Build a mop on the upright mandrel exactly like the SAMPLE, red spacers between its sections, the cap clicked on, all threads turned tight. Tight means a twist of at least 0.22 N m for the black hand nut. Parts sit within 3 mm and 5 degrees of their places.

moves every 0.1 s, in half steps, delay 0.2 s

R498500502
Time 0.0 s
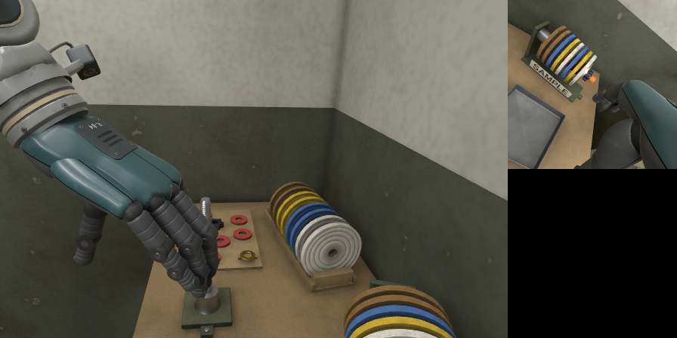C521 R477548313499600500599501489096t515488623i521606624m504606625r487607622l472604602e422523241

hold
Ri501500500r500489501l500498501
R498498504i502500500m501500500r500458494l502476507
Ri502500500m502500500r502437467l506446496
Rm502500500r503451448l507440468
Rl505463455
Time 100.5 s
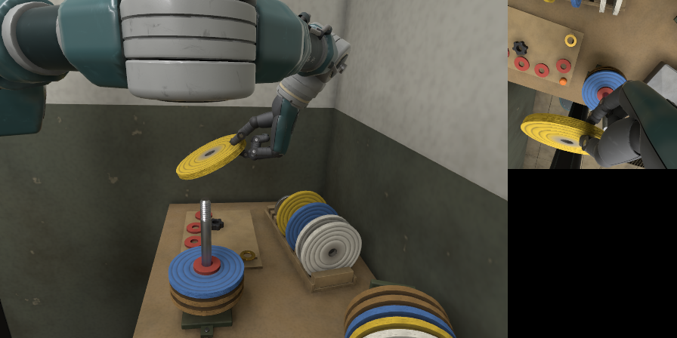C521 R495547396411535530534594492000t517536624i519557625m506545562r490543556l478542551e487498315

R485536411520542535500
R485528441513524521500
R490516471508510508500
R494506492
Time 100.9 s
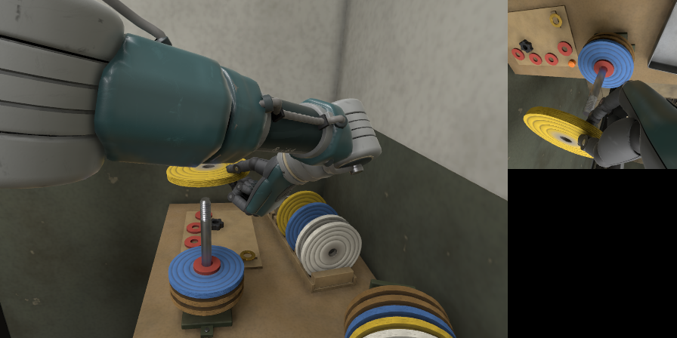C521 R493554375424501565501600499000t518536624i519557625m506545562r490543556l478542551e468505294

hold
hold
R496498500
hold
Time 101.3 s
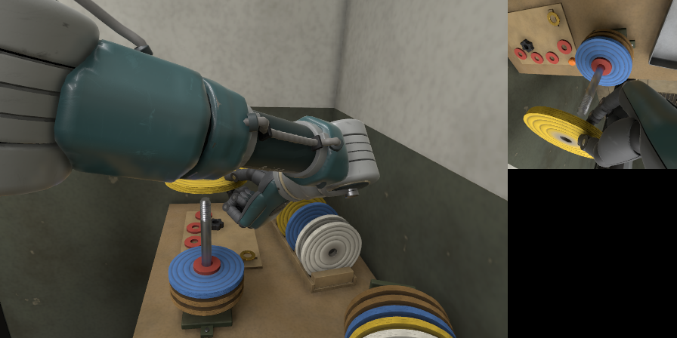C521 R493555373426498567499600501000t518536624i519557625m506545562r490543556l478542551e465505291

hold
R496514498502500502500
R496532494504500504500
R496542494506500506500
R498542496
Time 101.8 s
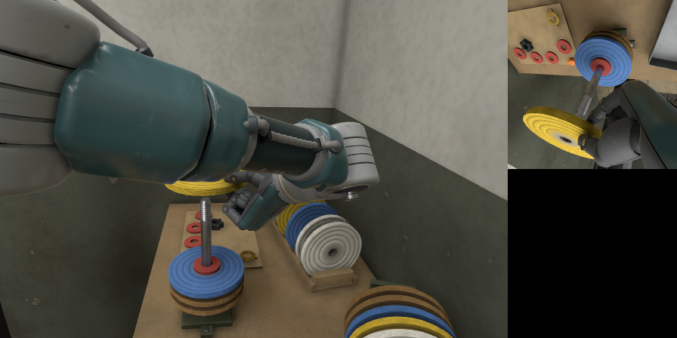C521 R493557373426497567498600502000t518536624i519557625m506545562r490543556l478542551e465505292

R498534498502500502500
R496528500
R494520502
R494518502
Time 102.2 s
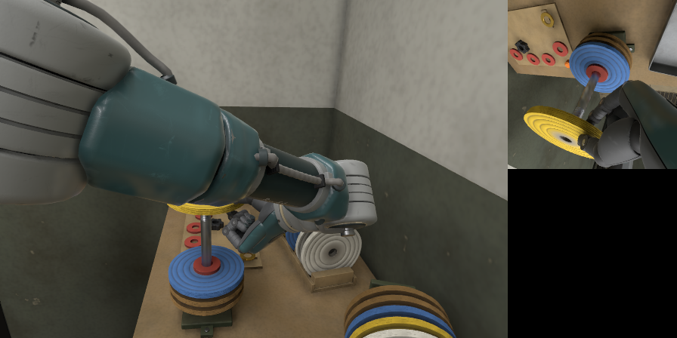C521 R493565372426494567495600504000t518536624i519557625m506545562r490543556l478542551e468506293

R492514504
R492512504
R496514502
R500516500
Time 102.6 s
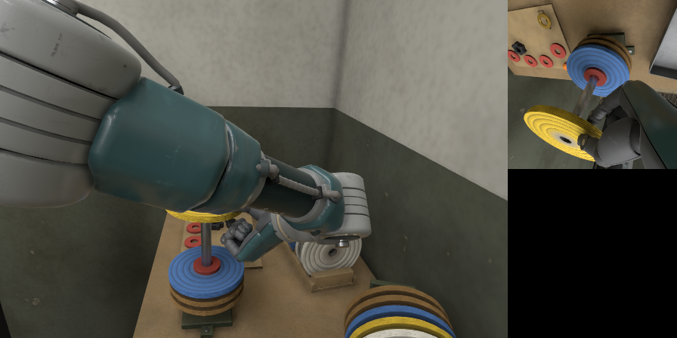C521 R492569372426494567495600504000t519536624i519557625m506545562r490543556l478542551e469507294

R500512500
hold
hold
hold
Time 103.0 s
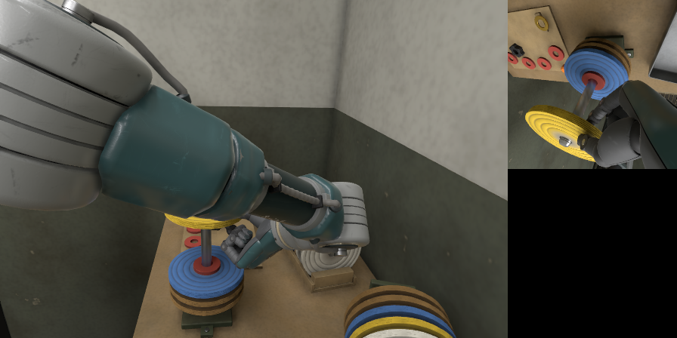C521 R492572372426494567495600504000t519536624i519557625m506545562r490543556l478542551e470508295

R496512502
R498530502
R498550502
R498562500498502498500
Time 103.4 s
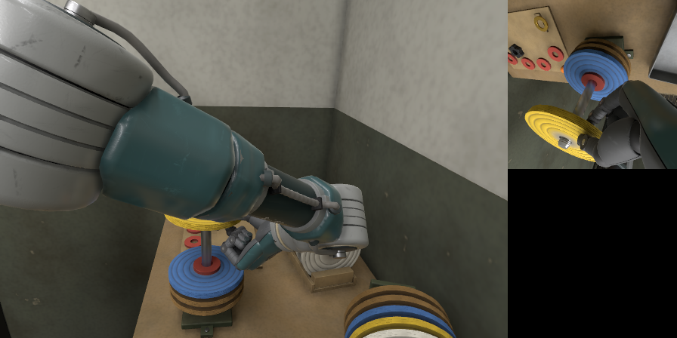C521 R492572372426494567496600504000t519536624i519557625m506545562r490543556l478542551e470508295

R496568500494502494500e519512519
R496566502491500489500
R498558502491500489500
R496550502491500489500
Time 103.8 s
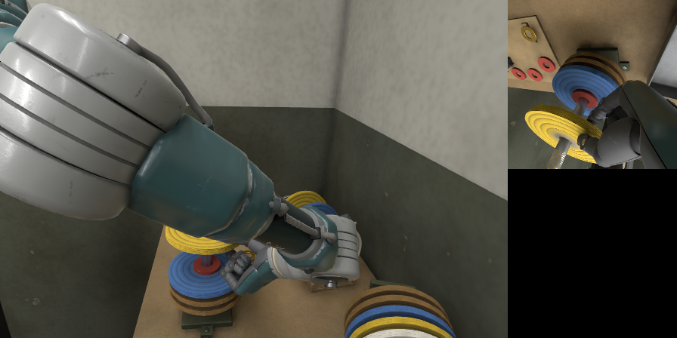C521 R492584372426496567497600503000t519536624i519557625m506545562r490543556l478542551e473511299

R498540502492502492500
R496532502494500494500
R498522502
R498514502
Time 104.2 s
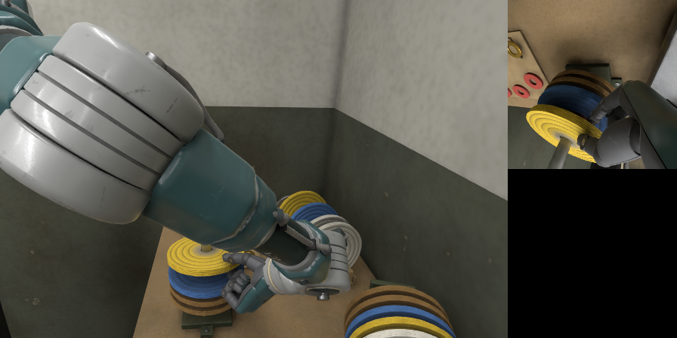C521 R492595372426505567504600497000t519536624i519557625m506545562r490543556l478542551e476513301

R498506502
R496502500
hold
hold
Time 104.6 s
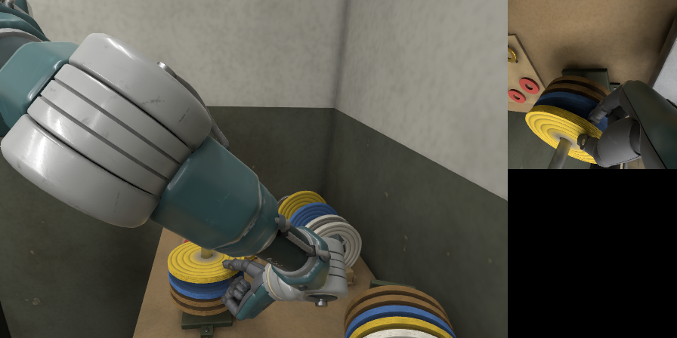C521 R492599372426507567505600495000t519536624i519557625m506545562r490543556l478542551e477514303

hold
R498498502t501512496i500488496
R498496502t501500500i500499500
R500494500t500499500i500501500
R500494496t500499500i500501500
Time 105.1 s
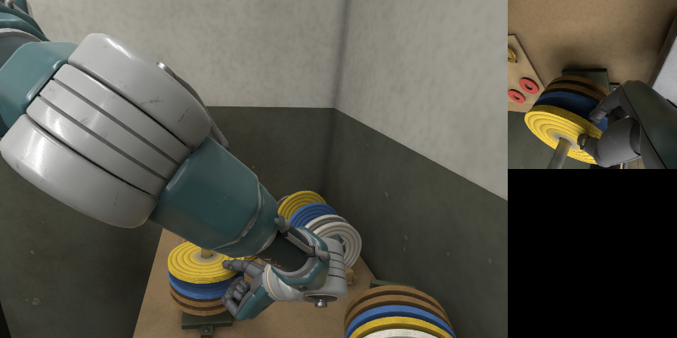C521 R492599372426507567505600495000t519536624i518557625m506545562r490543556l478542551e477515303

R507494490t500499500i500502500
R515494485t500498500i500502500
R525488477t499491500i500509500m500499504r500500503l500499503
R531482474500498498500t497486500i498516499m500498507r500499504
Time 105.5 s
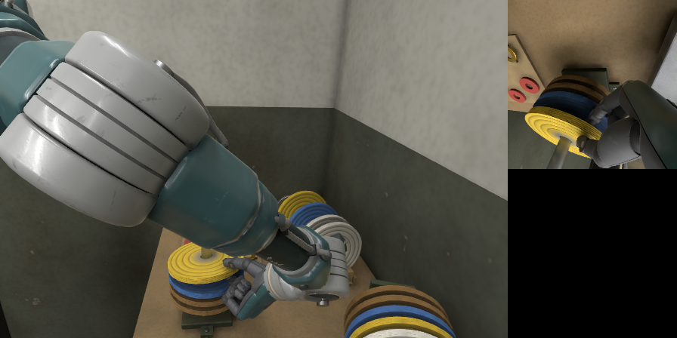C521 R493598372426507566505600495003t519534624i518559625m506545562r490543556l478542551e476514303

R533466484496482492500t497482500i498518500m500499508r500498507l501498506
R530452504495460486500t498484500i498515500m500500506l500499503e528484530
R518442539495436478500m500500505r499500503
R507446564500420472500r500500502l500500502
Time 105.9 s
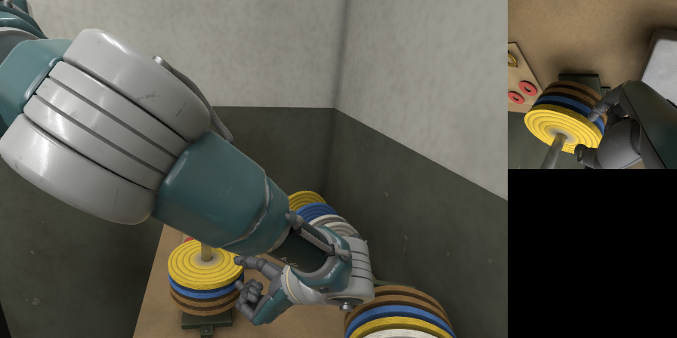C521 R499595366423509564507600495024t516520624i517576625m506543569r490541560l478540554e477514303

R496454580508412468500i499501500r500500502
R487466585516410467500e546484573
R481482591524412467500r500500502l501500501e542488574
R479496595532414472500t499500500r500499501l501500501e538496578
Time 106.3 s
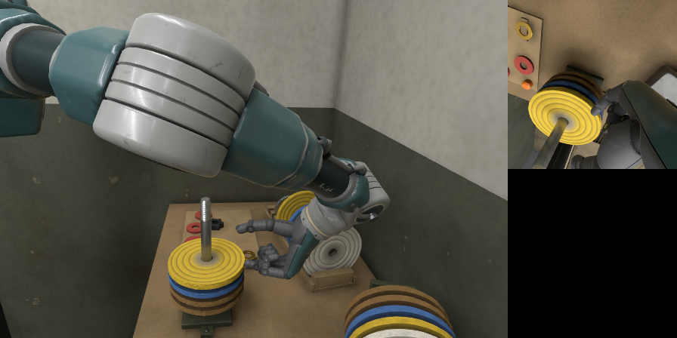C521 R501585375405525519526597503038t516510624i515584625m506543574r490541564l478540557e486510314

R477512599539418476500
R475528601545420480500l500499501
R471542599549420483500
R469548594551420487500e514532567
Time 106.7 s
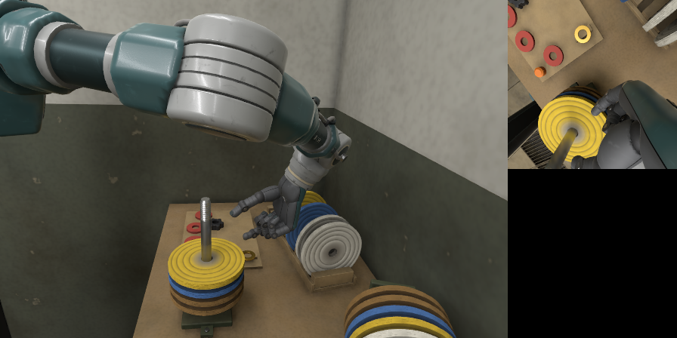C521 R498584393416545471532586541039t515510624i515584625m506543574r490540566l479540559e494509330

R465550584551420489500
R462550574551420489500
R461546560551420491500
R459542546551420491500
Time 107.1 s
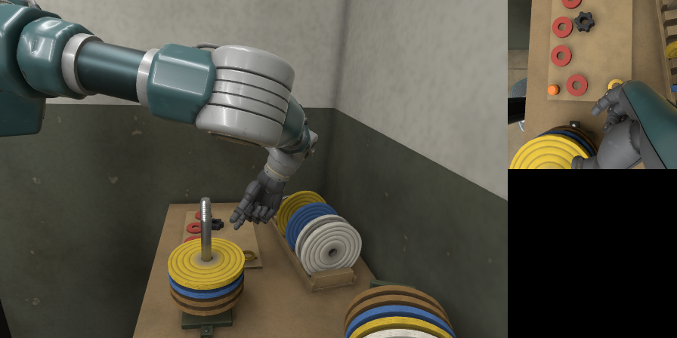C521 R494595411445566449505563578039t515510624i515584625m506543574r490540566l478539559e497515344

R458536534551420491500e495530514
R457532524550420493500
R457530516550420497500
R459534510552420499500
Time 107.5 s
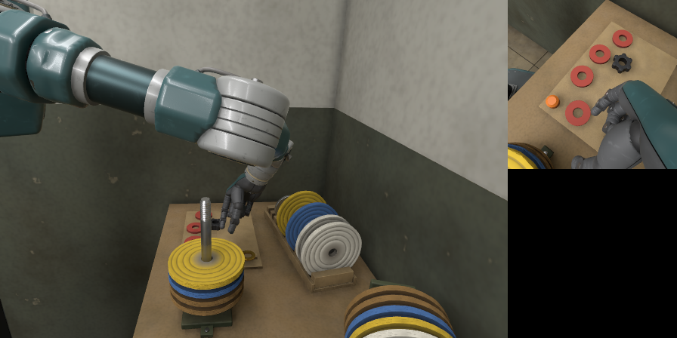C521 R488604421478586455460535585039t515510624i515584625m506543574r490540566l478539559e497523349

R462542504550426503500
R466552498546434506500
R476548499530456506500e486534499
R488536499516478503500
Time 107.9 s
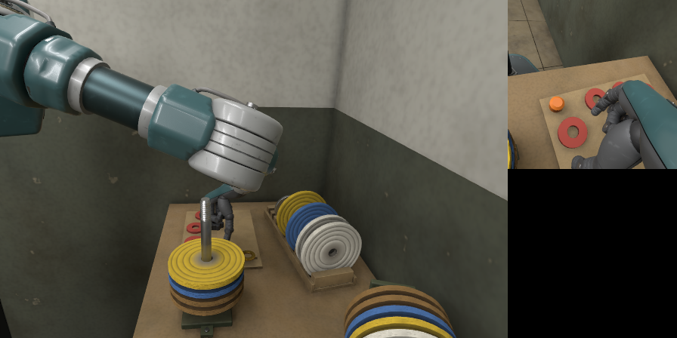C521 R480612425498598481420509559039t515510624i515584625m506543574r490540566l478539559e494531347

R496520502
hold
hold
hold
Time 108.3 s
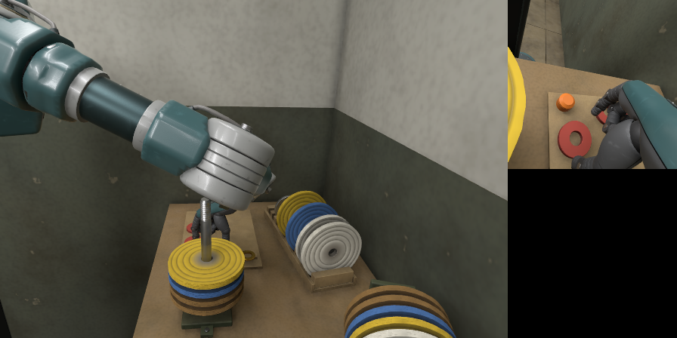C521 R477619425498600495409500542039t515510624i515584625m506543574r490540566l478539559e492536348

R498510500
R498522498
R496530498
R498526500
R498520502
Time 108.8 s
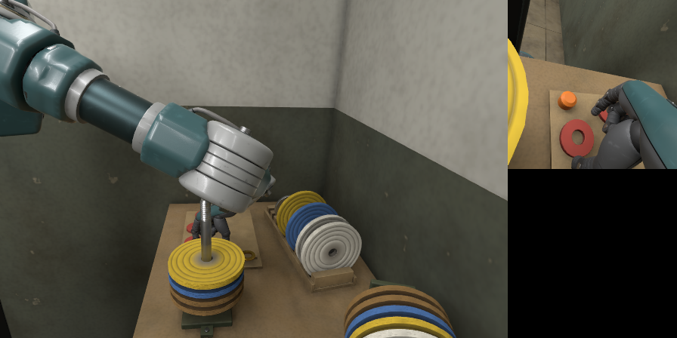C521 R477622425498600495409500542039t515510624i515584625m506543574r490540566l478539559e491538348

R498516502
R498512500
R498508500
hold
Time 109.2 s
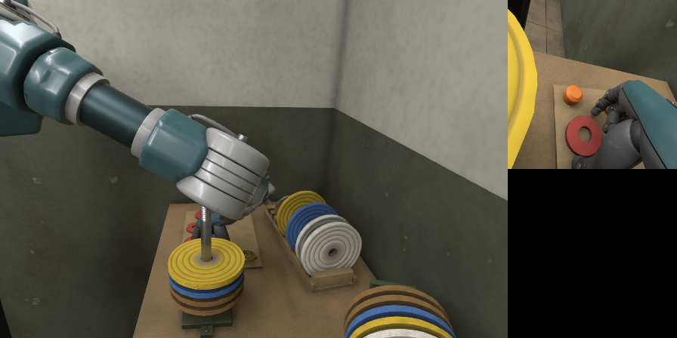C521 R477627425498600495409500542039t515510624i515584625m506543574r490540566l478539559e490540350

hold
R498502500t500505500i500495500
hold
R498500500
Ri500495500
Rt500504500i500495500
Rt500504500i500495500
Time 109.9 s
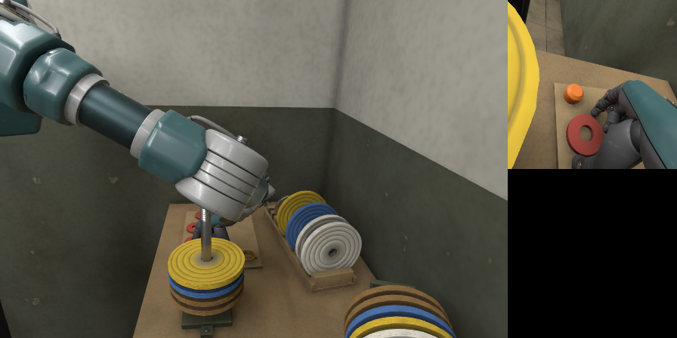C521 R478627425498600495409500542037t515511624i515583625m506543574r490540566l478539559e490541350

Rt500504500i500495500
Rt501500500i500499500
Rt501504500i501495500m500500499
Rt501507499i501492499m500500497r500500497l501500497
hold
Rt500507499i501491499m500500497r500500497
Rm500500497r500500497l501501497
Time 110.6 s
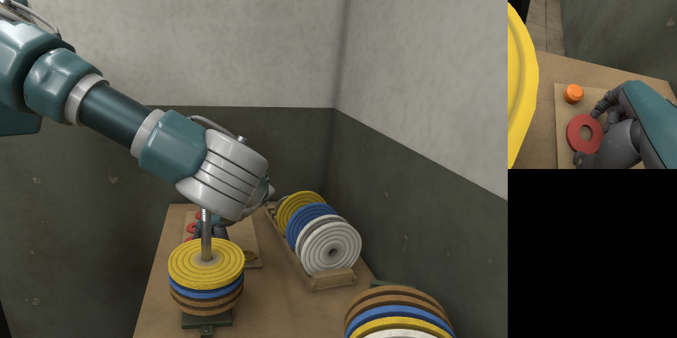C521 R477627425498600495409500542031t515515624i515579625m506544572r490540564l479539558e490541350

Rm500500497r500500497
Rm500500497r500500497l500500498
Rm500500497r500501498l500501498
hold
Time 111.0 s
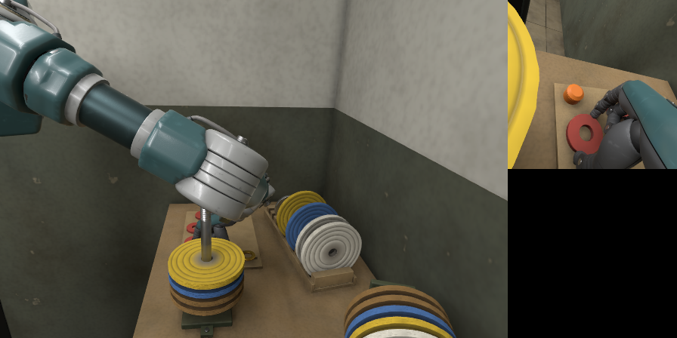C521 R477627425498600495409500542031t515515624i515579625m506544569r490540561l479540555e490541350

R498496500m500501498r500501499l500501499
R498488500
R496474500r499501499l500501499
R496462502
R498454500e511472489
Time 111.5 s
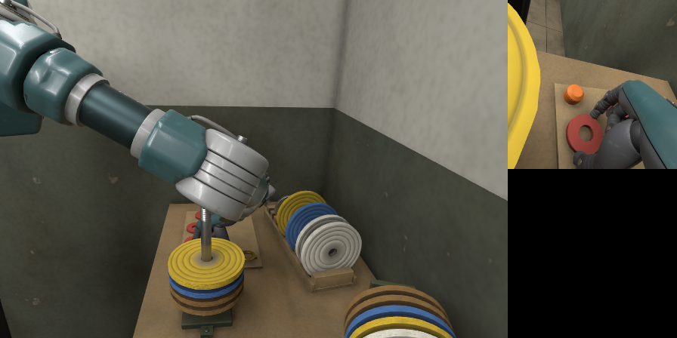C521 R478627424498600495409500542031t515515624i515578625m506544565r490541559l479541553e490540349

R500444496r500501499
R503422484
R506400472500500502500
R508388456500504502500e505442438
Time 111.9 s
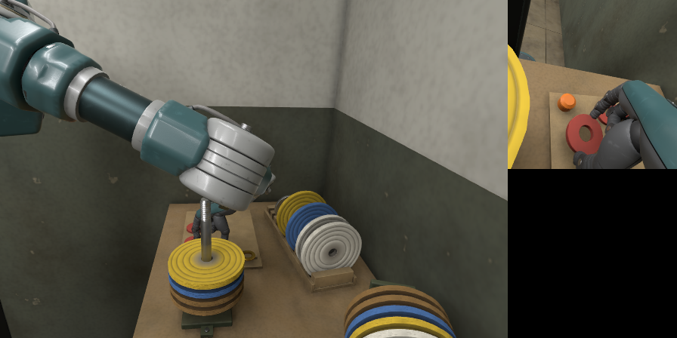C521 R478618424498600495409500542031t515515624i515578625m506545565r490542558l479542552e492535347

R507388446500508502500e498438426
R501390438500514502500e487440415
R495392438500518502500e475446407
R493390440500518500500e471446414
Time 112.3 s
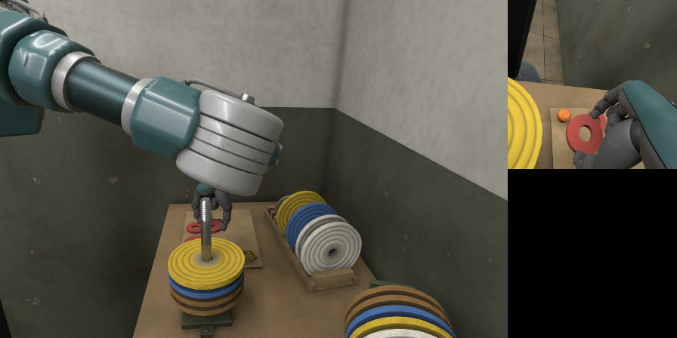C521 R479599418497600496410499544031t515515624i515578625m506545565r490542557l479542552e493524334

R493388446500512498500
R497386450498508498500
R499390448
R499404448498504500500
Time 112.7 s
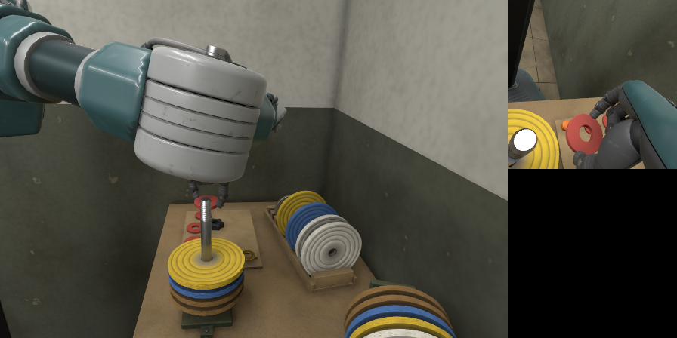C521 R479574404497600497416499554031t515515624i515578625m506545565r490542557l479542552e487513317

R499422450498502500500
R498450458
R500474470498500500500
R499492486
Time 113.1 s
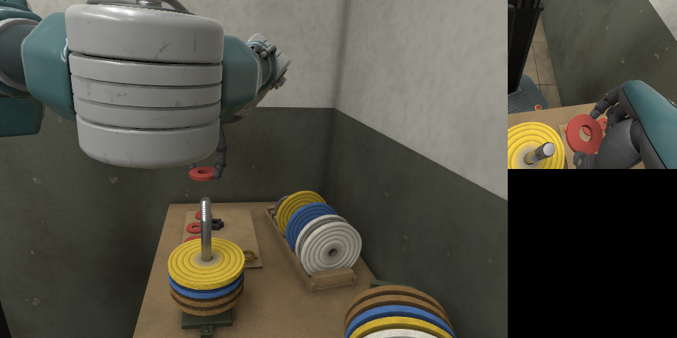C521 R479554393497600497418500557031t515515624i515578625m506545565r490542557l479542552e481506306

R498498496
hold
hold
hold
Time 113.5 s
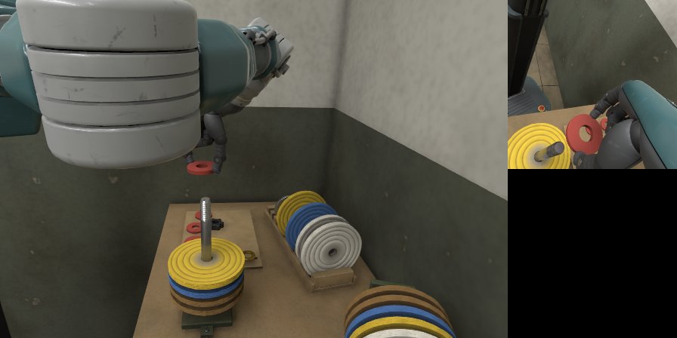C521 R480551389497600496418500557031t515515624i515578625m506545565r490542557l479542552e478505304

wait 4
R501514486
R505528474
R508540470
R505542480
R500538492
